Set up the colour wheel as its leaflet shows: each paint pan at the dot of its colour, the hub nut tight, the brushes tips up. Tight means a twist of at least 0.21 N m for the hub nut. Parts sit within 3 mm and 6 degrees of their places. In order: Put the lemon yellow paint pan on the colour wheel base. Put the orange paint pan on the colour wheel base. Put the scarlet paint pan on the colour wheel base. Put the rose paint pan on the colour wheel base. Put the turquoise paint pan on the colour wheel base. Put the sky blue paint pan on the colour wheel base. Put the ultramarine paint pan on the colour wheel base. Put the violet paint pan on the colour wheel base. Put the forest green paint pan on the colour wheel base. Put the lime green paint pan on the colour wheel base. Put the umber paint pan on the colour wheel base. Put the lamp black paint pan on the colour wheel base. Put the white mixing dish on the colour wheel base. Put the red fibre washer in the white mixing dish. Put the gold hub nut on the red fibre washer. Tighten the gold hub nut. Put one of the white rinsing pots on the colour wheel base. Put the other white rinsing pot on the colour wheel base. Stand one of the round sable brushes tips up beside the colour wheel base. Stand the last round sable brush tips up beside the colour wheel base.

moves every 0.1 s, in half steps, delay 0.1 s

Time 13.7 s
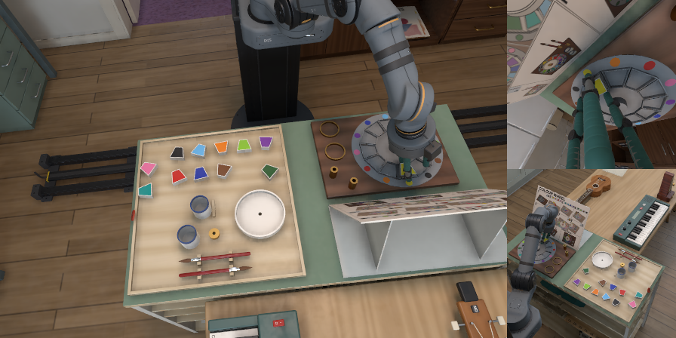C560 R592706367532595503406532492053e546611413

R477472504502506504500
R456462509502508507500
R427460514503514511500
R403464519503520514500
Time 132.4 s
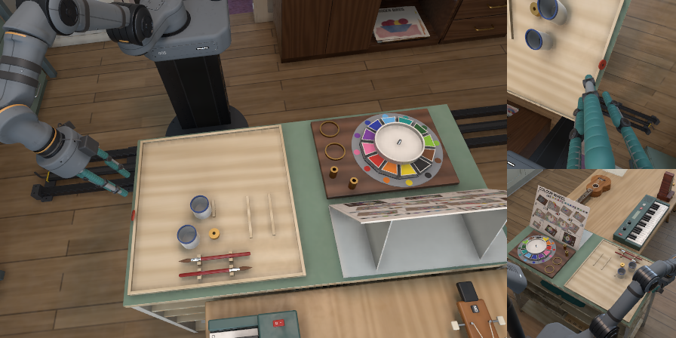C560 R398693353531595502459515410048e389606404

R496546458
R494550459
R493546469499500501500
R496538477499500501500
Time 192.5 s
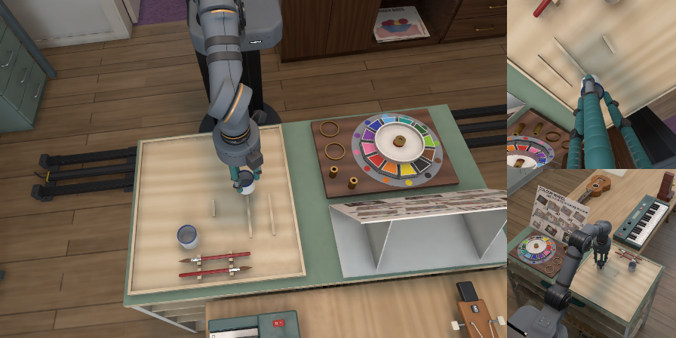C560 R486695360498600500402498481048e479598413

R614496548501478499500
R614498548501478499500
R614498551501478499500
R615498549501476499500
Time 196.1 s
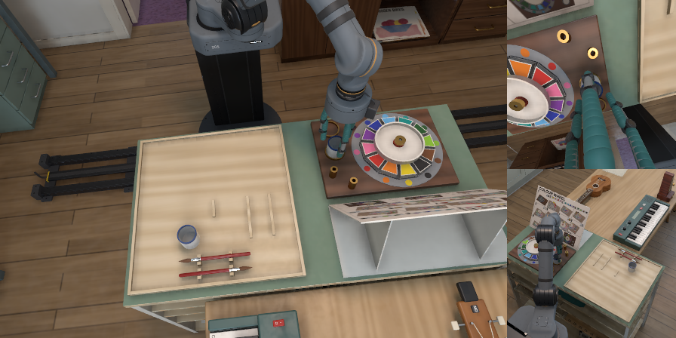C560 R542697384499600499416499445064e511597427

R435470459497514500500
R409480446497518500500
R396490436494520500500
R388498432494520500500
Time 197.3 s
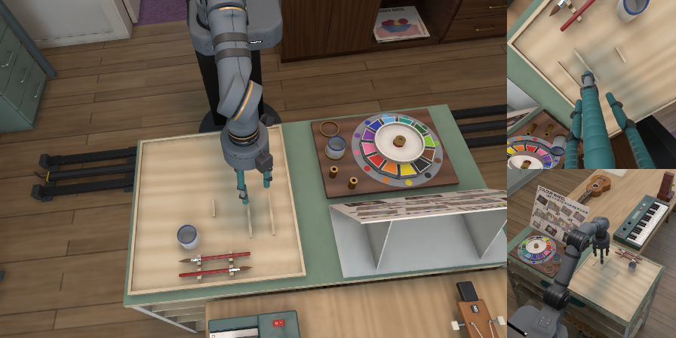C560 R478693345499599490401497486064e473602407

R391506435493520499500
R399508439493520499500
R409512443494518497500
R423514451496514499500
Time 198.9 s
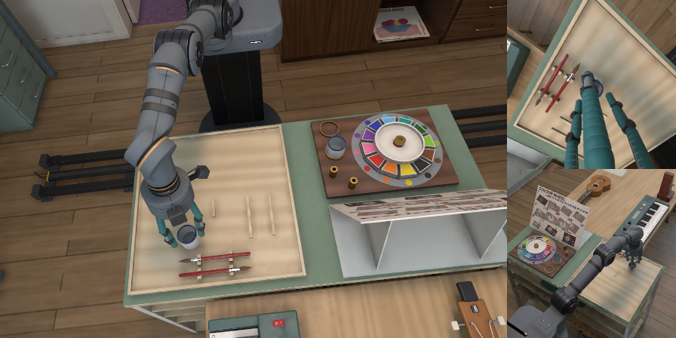C560 R443702324497599486400499509064e452625392

R499518499501500499460
R500508500501500499460
R500500500500500500460
R500498500499500501460
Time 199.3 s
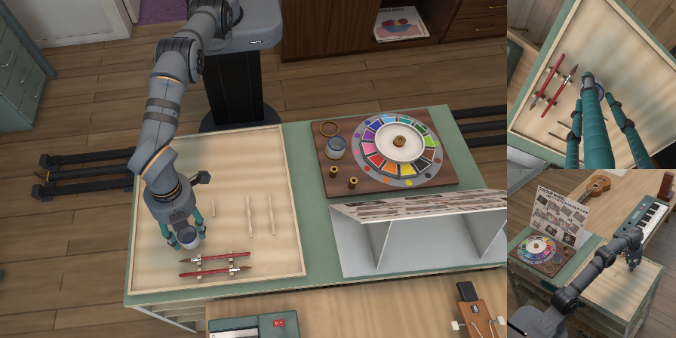C560 R443706324498599487400499509054e452627391

R500498500500500500460
R500500500500500500490
R499500499500500500490
R500498500500500500490
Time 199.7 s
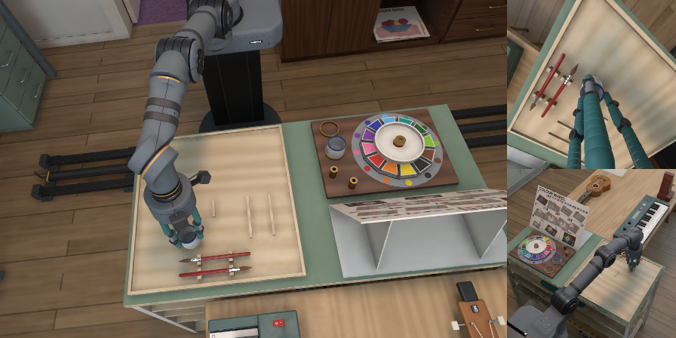C560 R443705324498599487400499509049e452627391

R500500500
hold
hold
hold
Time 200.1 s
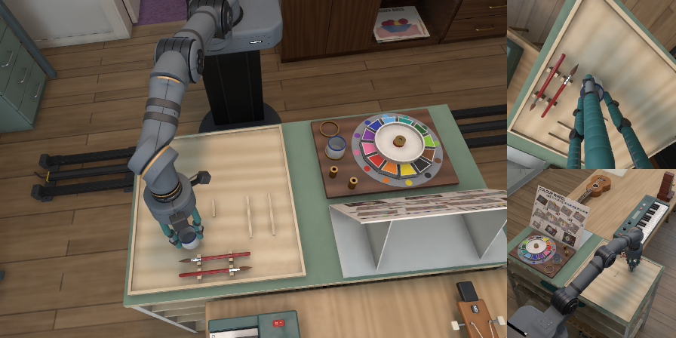C560 R443705324498599487400499509049e452627391

R501492501
R503484503500498500500
R513472512500494500500
R528462523500488500500
R550454541500480500500
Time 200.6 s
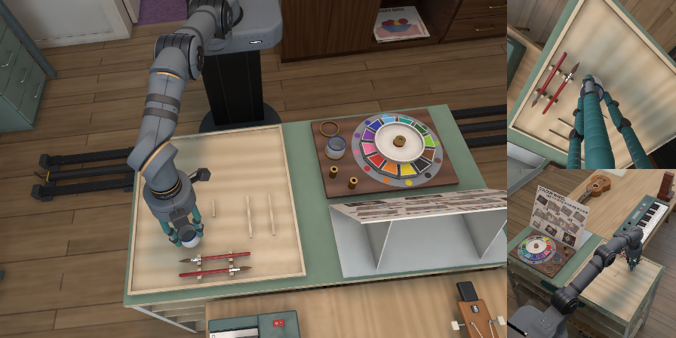C560 R445701325498599487400499506049e454620394

R567456557501472501500
R583466569503466503500
R592478577506462503500
R597488581507460501500
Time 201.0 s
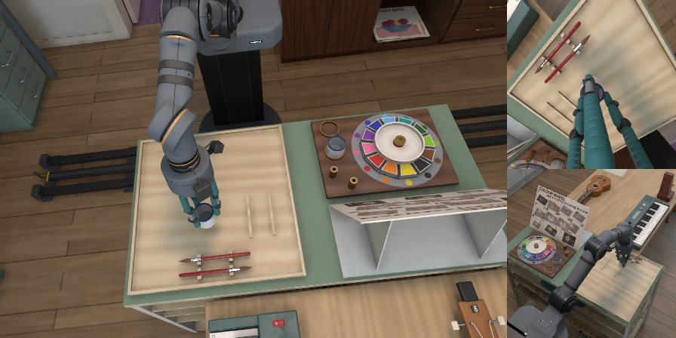C560 R460693338500599486401498484049e464603406

R598494583506460500500
R599496581506460500500
R599496581506460500500
R599496581506458500500
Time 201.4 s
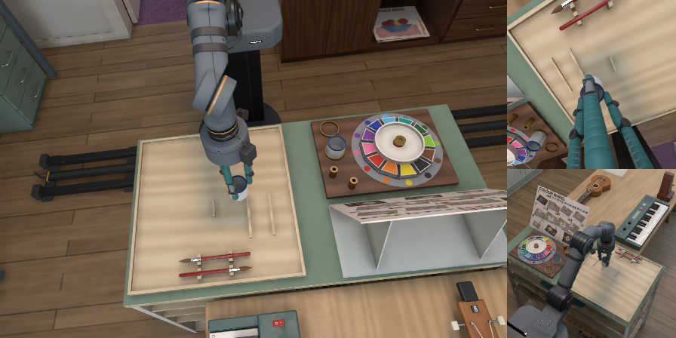C560 R484691357504599490412498452049e474593418

R598498583503458500500
R599500581503458500500e550478549
R599500581503458497500e548482545
R599500581503458497500
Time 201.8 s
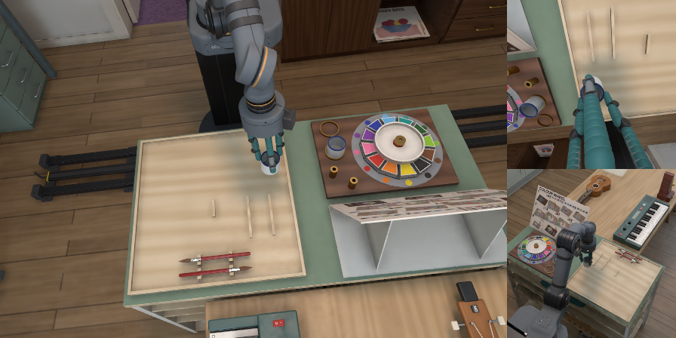C560 R502691373506599492429499430049e484588429

R598502580501456499500
R595504577501458499500
R592508577501462499500
R583514569500466497500
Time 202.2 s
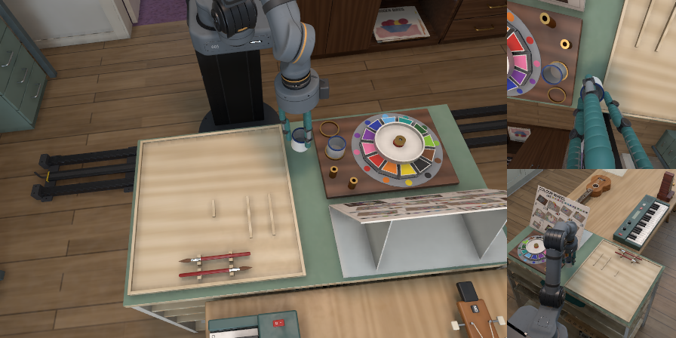C560 R523692390509599495454500411049e494586437

R575520561500470497500
R560524550501478496500
R548524539500484497500
R532520527500488497500
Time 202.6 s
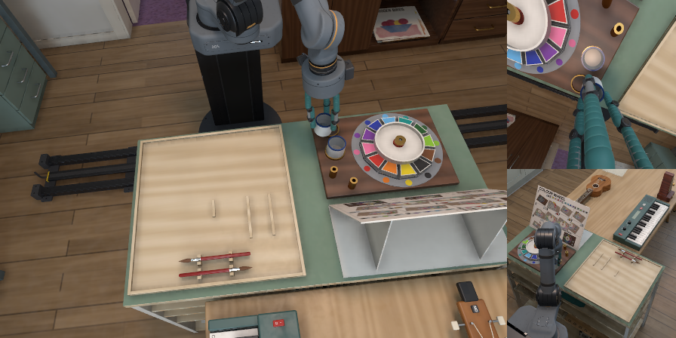C560 R538696402512599497473500404049e501587440

R520512516500492500500
R509506508
hold
hold
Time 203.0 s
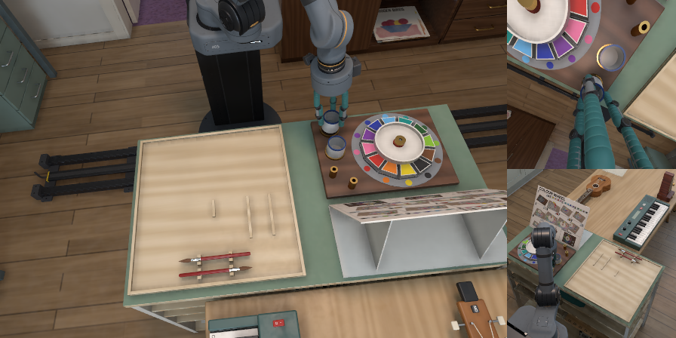C560 R542699405512599497478500402049e503587440

hold
hold
R499504499
R499510499
R500516500
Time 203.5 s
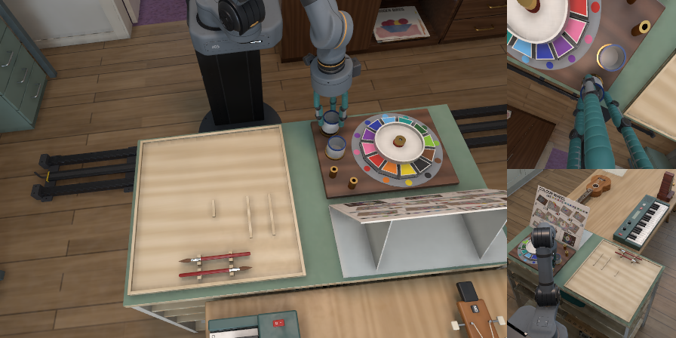C560 R542700405512599497478500402049e504588440

R500520500
R500516500
R500508500500500500516
R500500500
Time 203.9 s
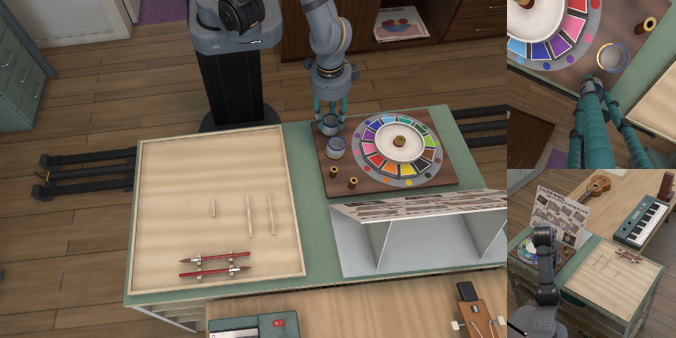C560 R542703405512599498478500402053e505589438

hold
hold
hold
hold
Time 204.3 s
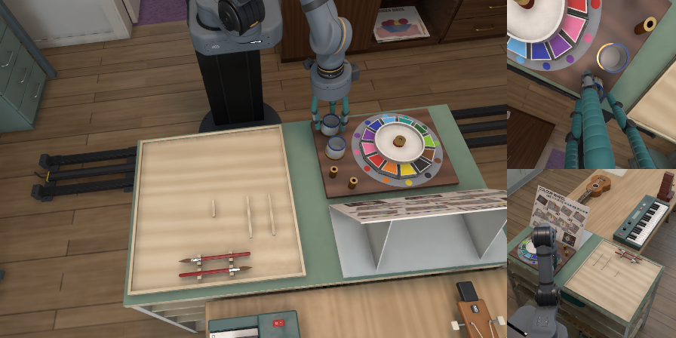C560 R542702405512599498478500402065e505589438

R500492500
R499484499
R494476492500502500500
R485470484500504500495
R467468464499508501500
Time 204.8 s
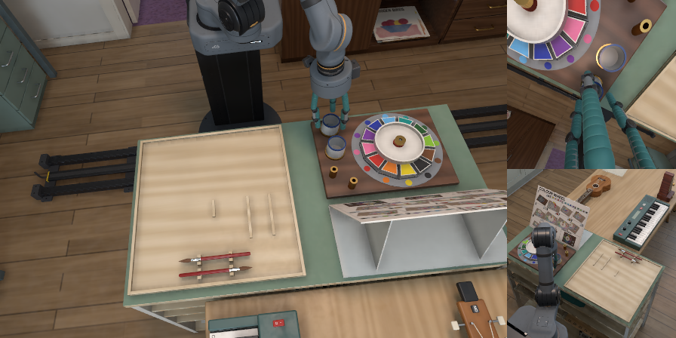C560 R541699404512599497477500403065e502587440

R451472447497512500489
R433484428496516502500
R422494411496520502492
R416504406496522502500
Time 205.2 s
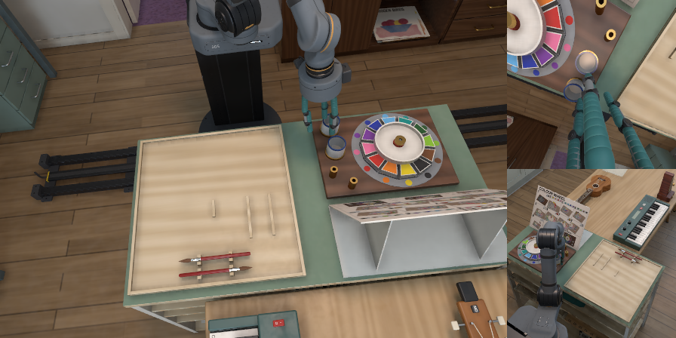C560 R529694391511599494467498406053e494587435

R416508406493522502490
R414508407493520502500
R416508406493522502492
R414508404493522502500
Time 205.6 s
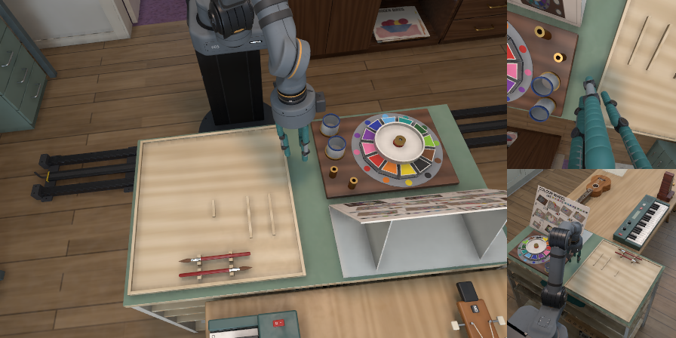C560 R509695368508599488451494413037e486591424

R416508406492522500495
R416508406492522500500
R416510406492522500496
R416510406490522499500
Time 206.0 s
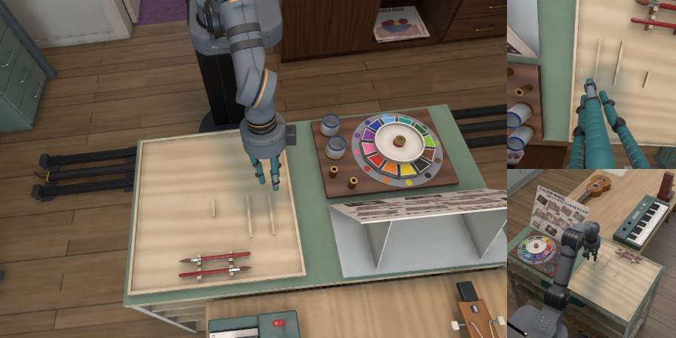C560 R493697351506598484439490421031e477598412

R417510407490522499500
R419510408491522498500
R420512410491520498497
R426514415491518498500
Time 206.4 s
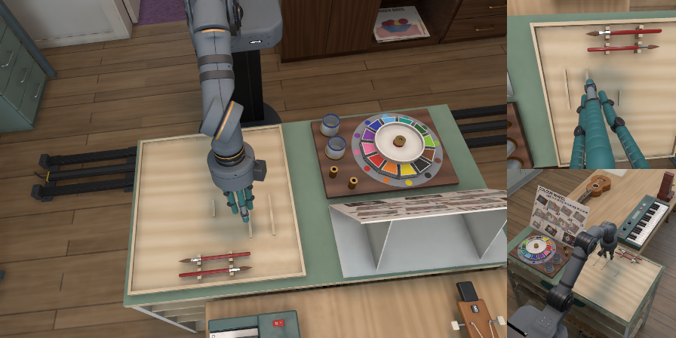C560 R475699331504598478427488433028e468609401

R435516423490516499500
R445516436493512499500
R458516448493510499500
R472512463
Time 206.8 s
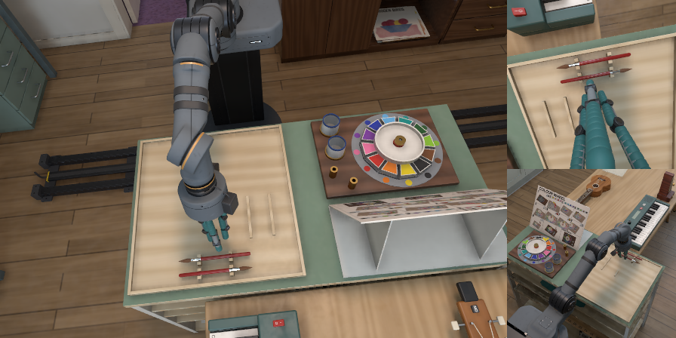C560 R461703316502597474420486442026e460623392

R485506475497504500500
R495502487
hold
R501500499497500500500
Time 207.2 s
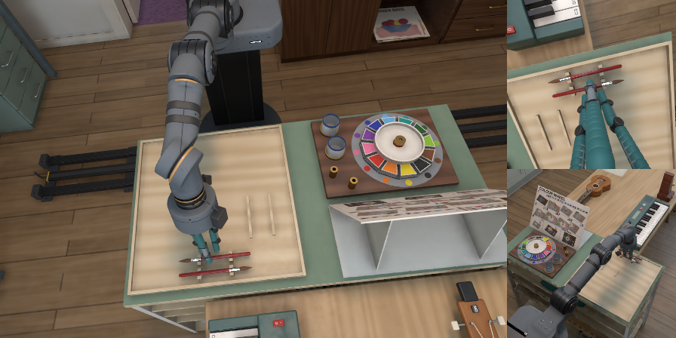C560 R458704311501596473418485444026e459628390

R500498500
hold
hold
R501508499
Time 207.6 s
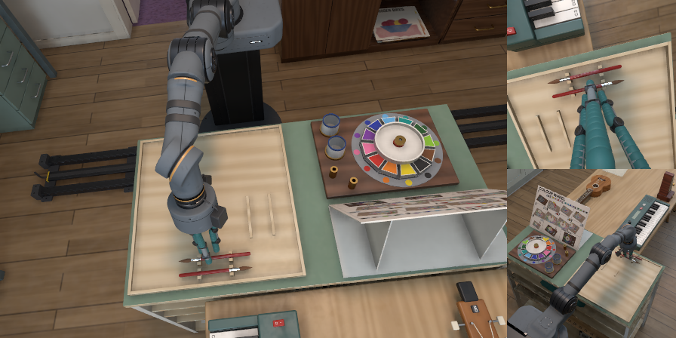C560 R458704311502596472418485444026e459627391

R501518499503500500500
R501530499
R500536500
R499528501
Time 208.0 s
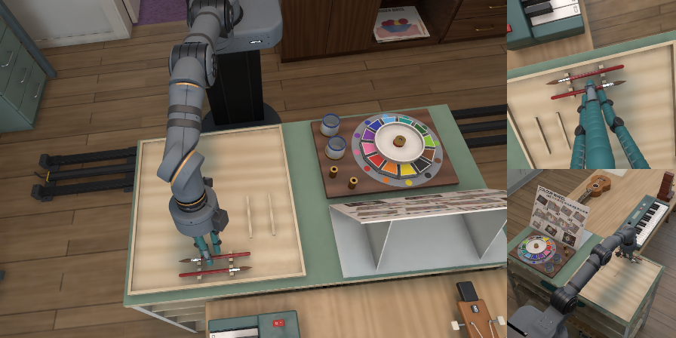C560 R458709311502596473418486444026e459631390

R500518500500500500490
R500506497500500500474
R500500500
hold
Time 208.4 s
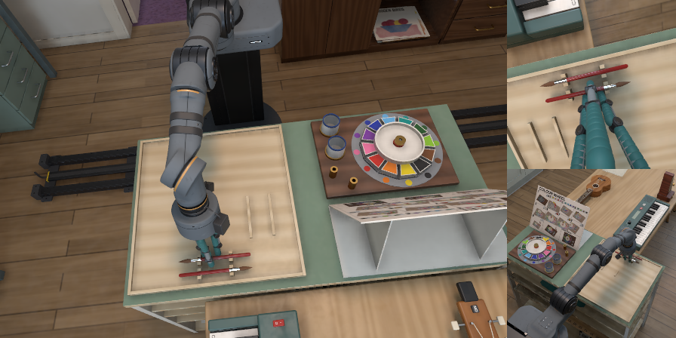C560 R458712311502596473418486444017e459632389

R500498500
hold
hold
hold
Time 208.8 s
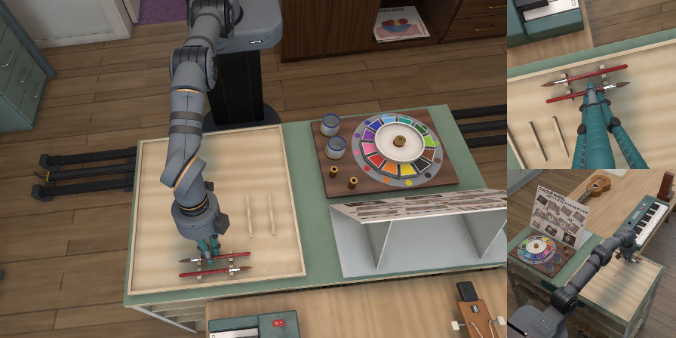C560 R458711311502596473418486444015e459632389

hold
R500494500
R503484503500502500500
R512468508501510493500
R523456516504518484500
R539448525510530474500
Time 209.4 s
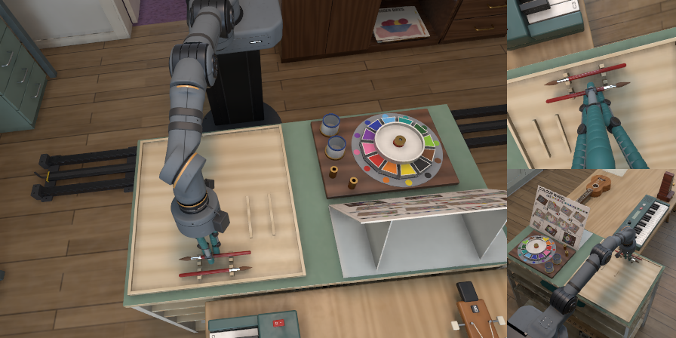C560 R459707312504596473415489448015e459627391

R552444532517542464500
R565450536521552457500
R571460538527558454500
R575468537532558453500
